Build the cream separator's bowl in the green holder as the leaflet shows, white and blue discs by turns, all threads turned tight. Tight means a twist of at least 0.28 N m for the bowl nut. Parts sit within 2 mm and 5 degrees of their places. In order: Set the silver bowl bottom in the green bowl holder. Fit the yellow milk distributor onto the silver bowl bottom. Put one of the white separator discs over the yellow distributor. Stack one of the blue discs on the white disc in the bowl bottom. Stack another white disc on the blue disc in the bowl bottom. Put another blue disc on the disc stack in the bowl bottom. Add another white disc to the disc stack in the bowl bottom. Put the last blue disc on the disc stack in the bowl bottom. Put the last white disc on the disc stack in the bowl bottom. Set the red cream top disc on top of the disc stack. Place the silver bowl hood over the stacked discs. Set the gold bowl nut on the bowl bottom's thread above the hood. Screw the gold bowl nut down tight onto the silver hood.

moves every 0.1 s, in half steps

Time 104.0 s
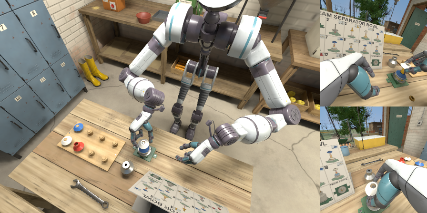C552 R482691340520582446408497462035t521519653i521594655m509554583e446696473 L530697330436571530543500590019t521470653i522415655m509446593e682680378

R498548501e502510522
R500548500e504510520
R500546500
R500534500
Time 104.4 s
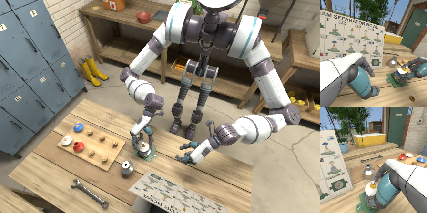C552 R482701340520582446408497462035t521519653i521594655m509554583e447698477 L529697330436571530543500590019t521470653i522415655m509446593e682680378

R501522502
R500510500
R498504501
hold
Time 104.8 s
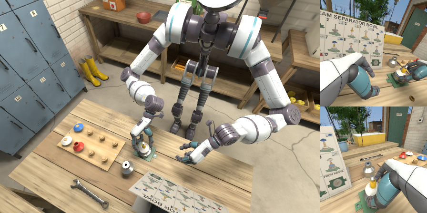C552 R482704340520582446408497462035t521519653i521594655m509554583e448699479 L530697330436571530543500590019t521470653i522415655m509446593e682680378

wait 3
Rt500502500i500498500
Rt500501500i500499500
Rt500499500i500501500
hold
Rt500499500i500501500
Rt500498500i500501500
Rt500495500i500505500m500500501
